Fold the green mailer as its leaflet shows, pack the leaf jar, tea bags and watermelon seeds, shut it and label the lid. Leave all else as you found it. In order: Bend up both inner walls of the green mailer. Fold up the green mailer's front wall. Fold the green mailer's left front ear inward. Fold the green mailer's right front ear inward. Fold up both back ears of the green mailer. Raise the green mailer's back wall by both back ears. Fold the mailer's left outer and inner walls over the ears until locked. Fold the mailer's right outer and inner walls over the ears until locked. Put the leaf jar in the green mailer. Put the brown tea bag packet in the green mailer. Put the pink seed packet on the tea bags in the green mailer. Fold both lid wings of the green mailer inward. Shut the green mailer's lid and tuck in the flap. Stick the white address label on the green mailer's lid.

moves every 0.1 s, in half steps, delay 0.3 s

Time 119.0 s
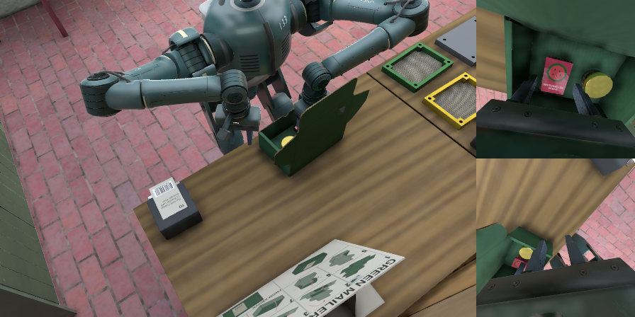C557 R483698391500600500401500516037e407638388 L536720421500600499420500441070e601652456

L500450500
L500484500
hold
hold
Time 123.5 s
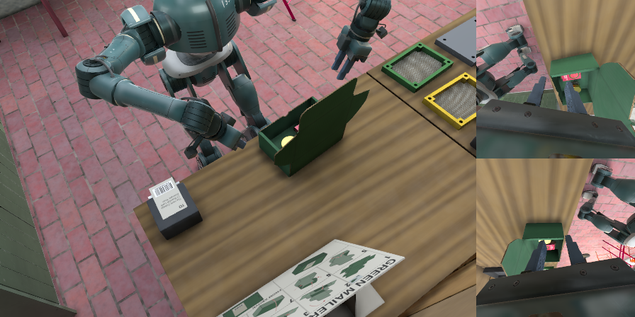C557 R483694385535588532427504569037e402647406 L564694447465592484527493404038e577657529

R544498458507512495500 L526486432502480506500
R522498479501504497500 L507492461500492500500
hold
L499498498
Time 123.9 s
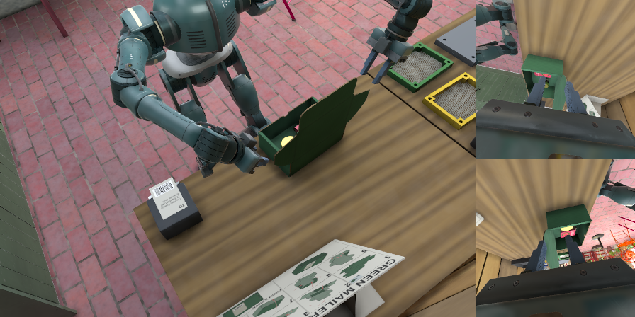C557 R497693372546581535440500580037e421654407 L580689433461588473558501418038e574656514

L500498500500500500500
hold
hold
hold
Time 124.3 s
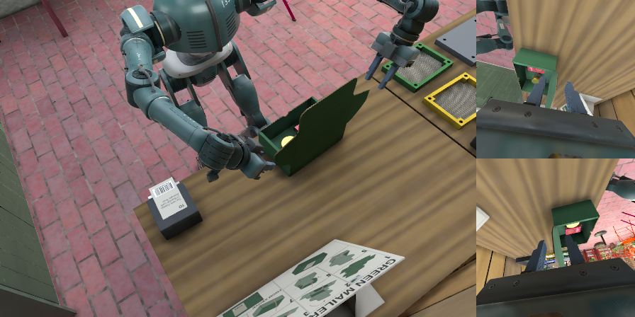C557 R499693370547581535440500580037e423655407 L580689430462588472559500420038e573656513

L499500498
hold
L502500499
hold
L500500500
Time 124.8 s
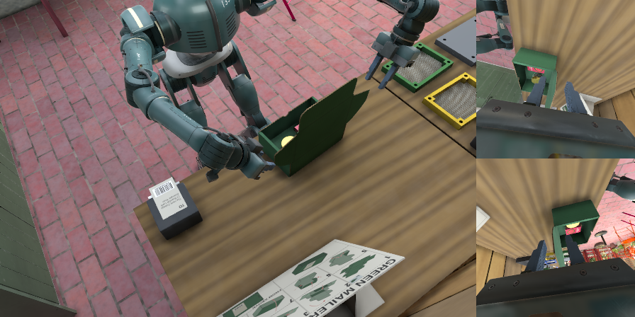C557 R499693370547581535440500580037e423655407 L580689429462588472559500420038e573656512

hold
R508506505 L492506495
R521520516 L479520484
R532530522 L467530476
R533532524 L464532473e497504493
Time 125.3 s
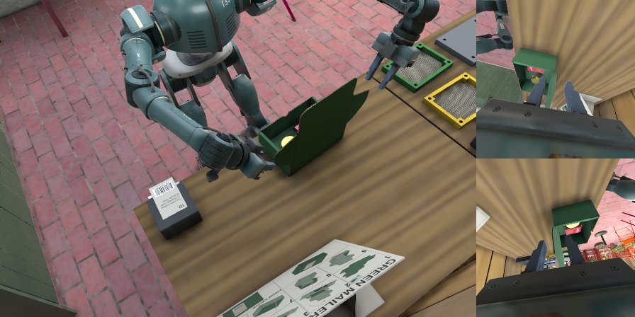C557 R499693370547581535440500580037e423655407 L580689429462588472559500420038e573656512

R529528521500502500482 L468528478500500500482
R518524514 L480524488
R511518506 L492518495
L499508498
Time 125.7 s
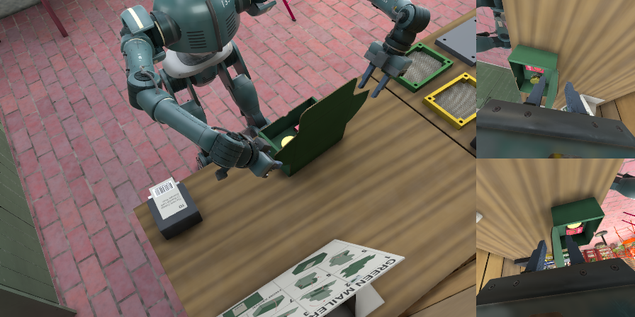C557 R506699375547581535440500580036e424656407 L574695424462588472559500420037e572657510

R500500500
L500500500
R500498500500500500480 L500500500500500500480
hold
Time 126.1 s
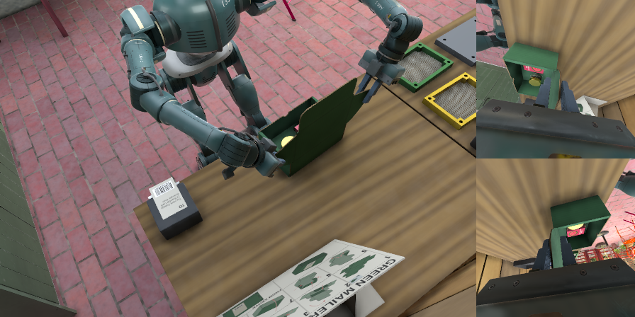C557 R508702376547581535441500581019e425657407 L572697423462588472559500420020e573658510

hold
hold
hold
hold
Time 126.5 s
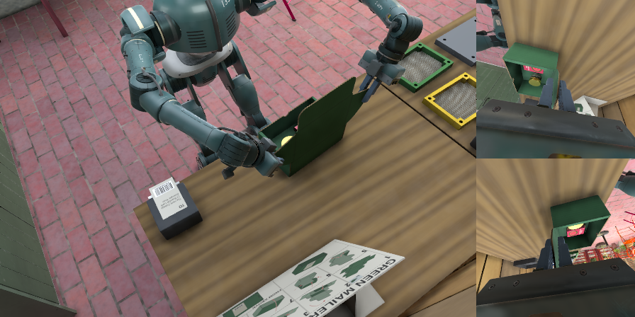C557 R508702376547581535441500581003e425657407 L572697423462588472559500420004e573658510

hold
hold
hold
R500500500
R502500499
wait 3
R497500508500520500500e457478493 L494500507500480500500
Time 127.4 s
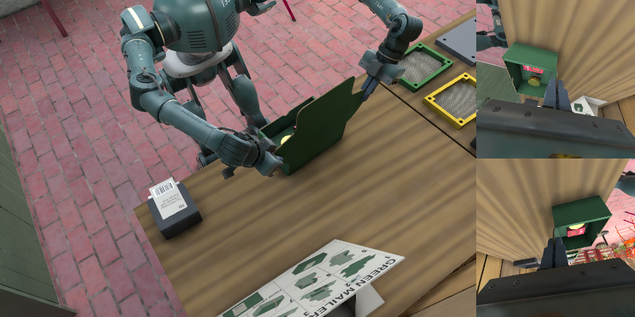C557 R508702376547581535441500581002e425658407 L572697423462588472559500420002e573658510

R491500516501540502500 L486500514500460500500
R487500528501556502500 L477500519500444500500
R489500534501566502500e418432510 L473500519500434500500
R494502541501574502500e446412527 L470502516500426500500
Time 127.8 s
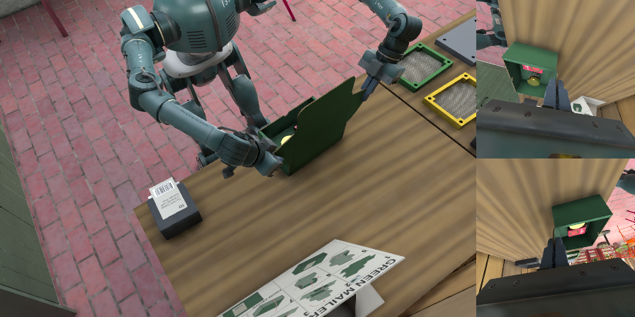C557 R507702377551581530449500586002e417654406 L571697424465588469567500426002e574657516

R502502544501578504500e491392549 L466502513503422501500
R506504545501574504500e532382567 L465502509503424501500
R510506537501560504500e560394573 L471502503500438500500
R511506530501548504500e567422569 L476502499500452500500
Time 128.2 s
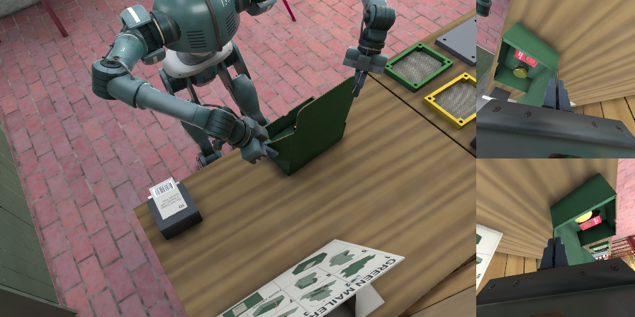C557 R505702384560580501497501600002e405636411 L566697428485588455594500467002e576654528

R511506524504542505500e557454553 L480502497501458502500
R514506525503544503500e551472543 L479504495503454501500
R516506526503548503500e553482538 L477504491503452501500
R518506525503550503500e560486539 L477504491503450501500
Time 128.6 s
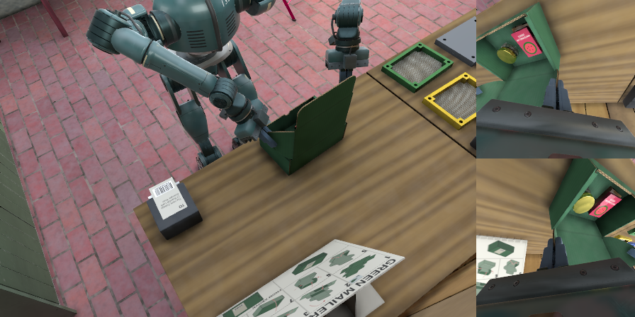C557 R506701390555580476540501592002e416617426 L560697429505588453599500510002e575648527

R520508524503550501500e564490544 L477504491500448500500
R521510526499550498500e567496545 L477506491497448499500
R517514523493542494500e556504539 L481510495492456495500
R508520521485524489500e539504528 L484516504483474489500
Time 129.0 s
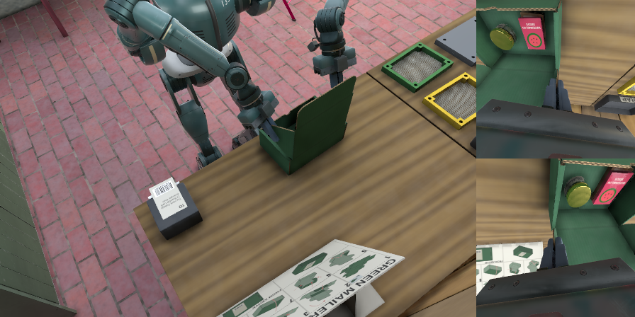C557 R508701394543580458570500572002e429612437 L555697427521588457589500545002e571642518

R499524515478508483500e521506511 L489522511477490485500
R494526513476500481500e510516481 L492524514476500481500
R493528509474496482500e498532451 L493524515475504480500
R493528505472488483500e489548427 L496526517476512477500
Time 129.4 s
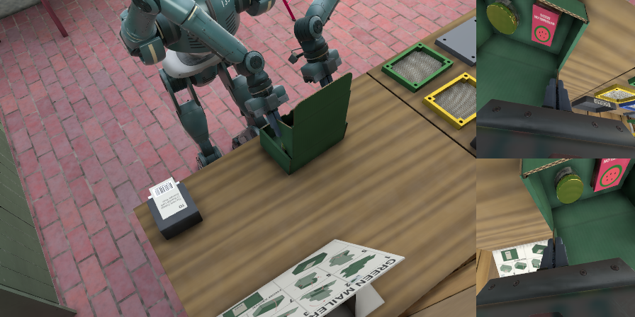C557 R510703398536572441585500552002e438612445 L551699427538581455575501566002e568640515

R492524501475484486500e484552425 L498522516481514477500
R496516501486490491500e490536450 L499514509491510486500
hold
hold
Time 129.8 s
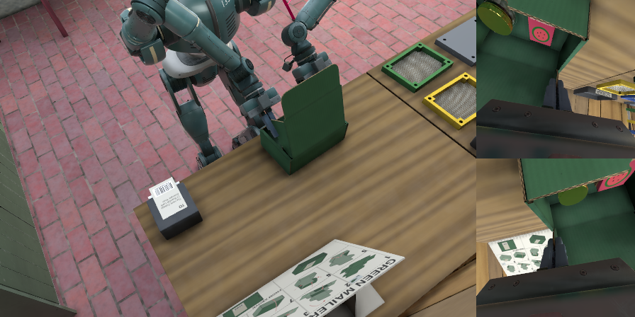C557 R508708400549552430582500558002e436620433 L549704431546564438579501561002e571644517

hold
L499502498502500499516
hold
hold
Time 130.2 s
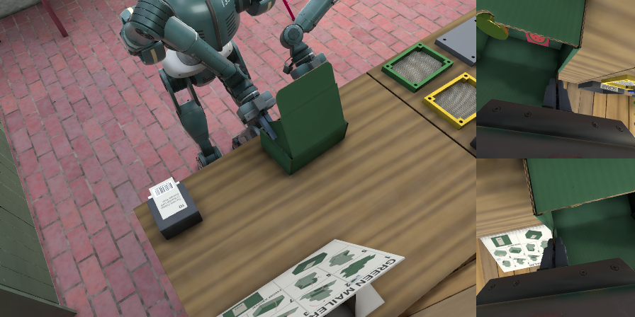C557 R507709401552548429580501559002e436621431 L549705431547560435581500559002e571644518

hold
L499496503503500501500
L489478515509500507500
L480460527515500511500
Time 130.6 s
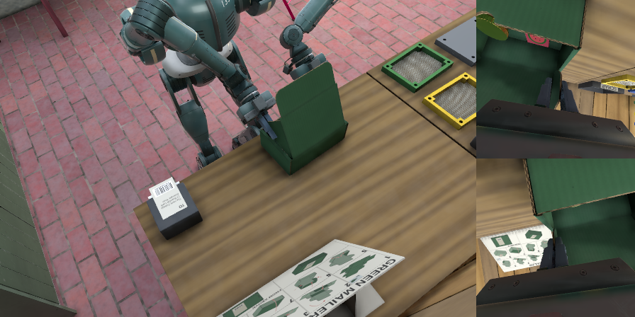C557 R507709400552548429580501559002e436621431 L549705431547560435581499559018e571644517

L476454533518500514500
L482456532518500513500
L508462527513502506500
L536466521510510498500
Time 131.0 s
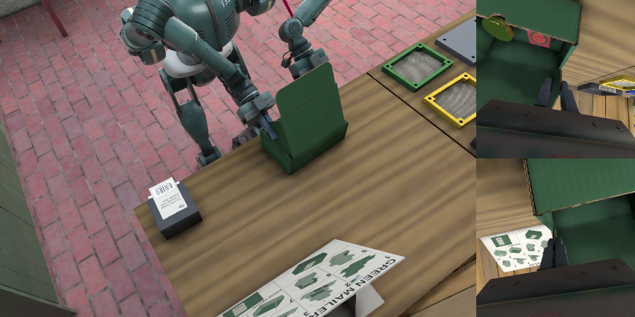C557 R507709401552548429580501559002e436621431 L546699435543567440581500558018e570640522

L555464515518532491500e511508569
L562458511528554483500e509510567
L563454504534564476500e503506548
L564452495536568476500
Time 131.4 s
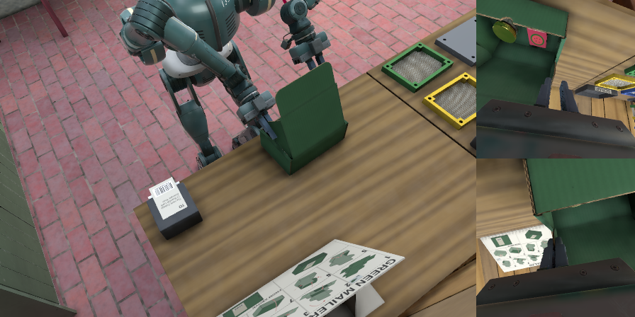C557 R507709400552548429580501559002e436621431 L550691441538574445585496553018e572639533

L560450479538568475500
L553450460538570475540
L539456440538570475540
L525462426536568476540
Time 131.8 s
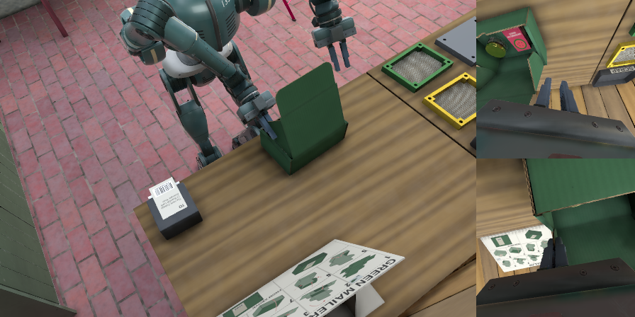C557 R507709401552548429580501559002e436622431 L563681441526583450596474507018e572639539

L499468419535568474540
L476474421533566474540e448470387
L453482434525548482534
L439490446515530488500
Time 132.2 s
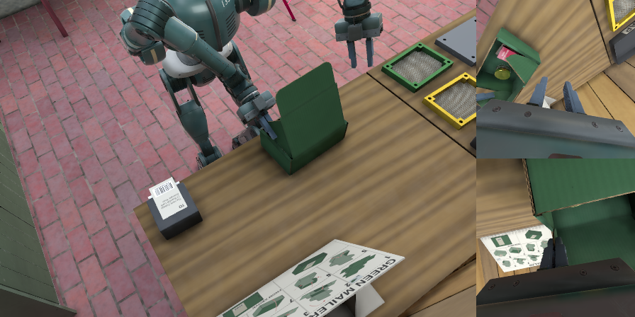C557 R507709401552548429580501559002e436621431 L570672428519591463580464452041e566634519

L434496457506514493500
L434496463
L448498471
L462500480
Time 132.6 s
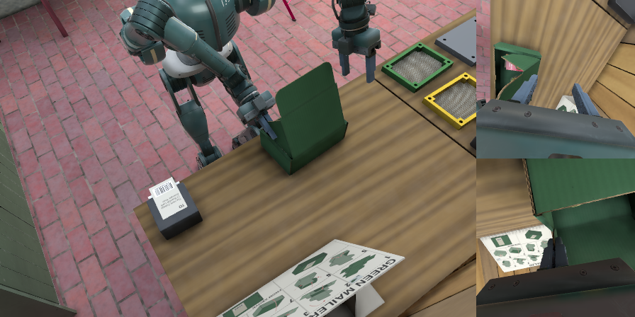C557 R507709401552548429580501559002e436621431 L559669415520594473556466424077e556630502

L481500490
hold
hold
hold
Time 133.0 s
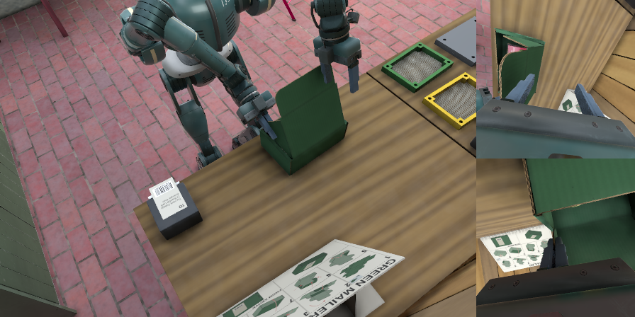C557 R507709401552548429580501559002e436621431 L549668409520594473556466424080e552629497

hold
hold
L502500499
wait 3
L494498511
L483498524
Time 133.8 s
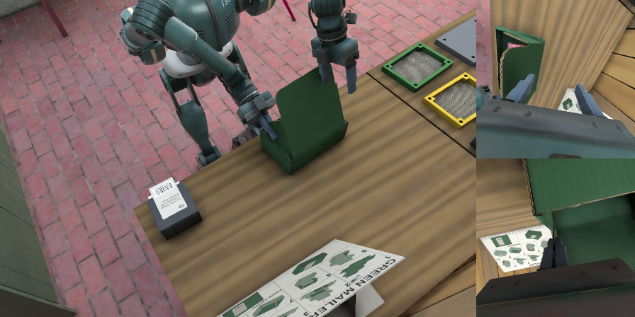C557 R507709401552548429580501559002e436621431 L549668409520594472556466424080e552629497

L478506532503500503500
L474518533508500505500
L475530531512500508500
L478540528514500509500
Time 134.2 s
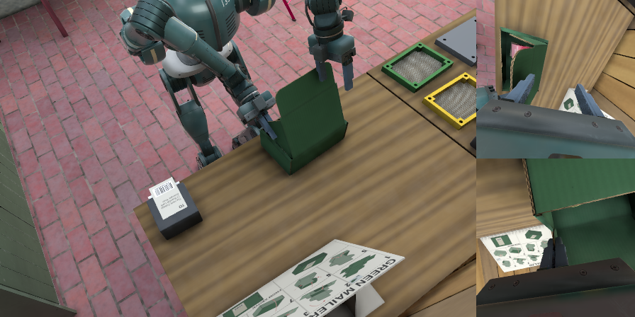C557 R507709401552548429580501559002e436621431 L546668414520594473556467424080e554628500

L484552521518500513500e506514493
L491560514520500514500
L497562508521500516500
L499562503521500516486
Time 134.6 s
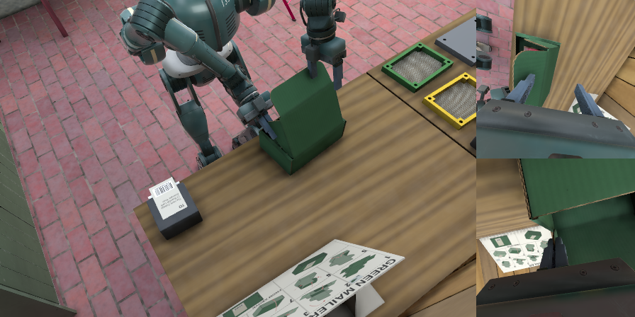C557 R508709401553547429580500560002e436622430 L542675419513598482558478421080e555630501

L502554499523500515500
L503546497523500515466
L504538494518500514500
L504530494512500508472
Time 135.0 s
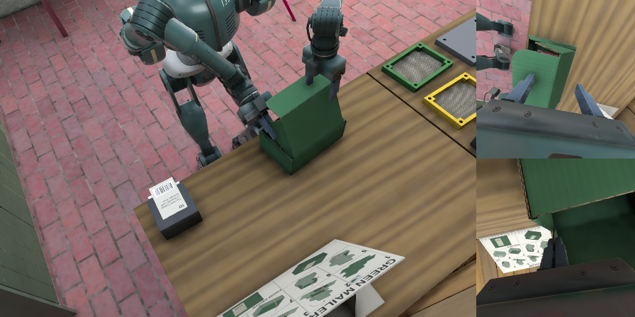C557 R508709401552548430580500560002e436622430 L541686421501600499559499419071e555636495

R501502502 L505522492493500494500
L506516489476500481480
L506514489468500478500
L507512491471498479500
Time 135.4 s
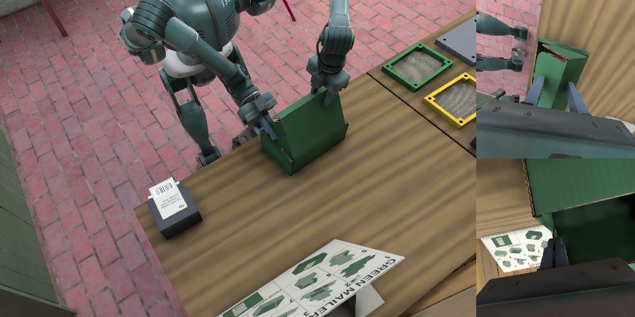C557 R508709400551548429581501559002e437622431 L541691420496600506559507420037e555640491

L505510492482498487500
hold
L503506497497500499500
hold
